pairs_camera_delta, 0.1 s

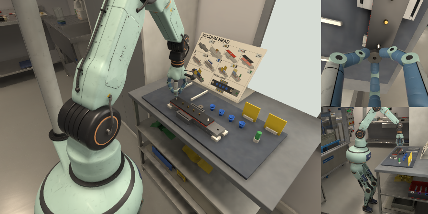R 81 -77 910, 2 78 63, -93 24 -26, 20, tips 0 -18 146, 16 9 145, -15 10 146. Base. Camera 597, -2 -79 -62

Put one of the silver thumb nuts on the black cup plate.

position x=+0 y=+9 z=-6 rotation rx=-0.3 ry=-6.8 rz=-5.5 grip=-15 thumb thumb_x=+0 thumb_y=+18 thumb_z=-9 index index_x=-20 index_y=-13 index_z=-13 middle middle_x=+20 middle_y=-13 middle_z=-14
